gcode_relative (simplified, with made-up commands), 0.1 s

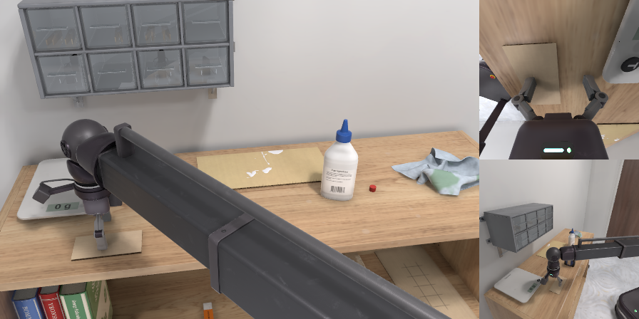R 978 -153 804, 0 0 -100, 71 -70 0, 70. Camera 388 218 1354, 51 -69 -52, -80 -60 -1

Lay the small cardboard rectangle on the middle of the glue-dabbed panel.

G91 G1 X0.1 Y-0.2 Z5.9
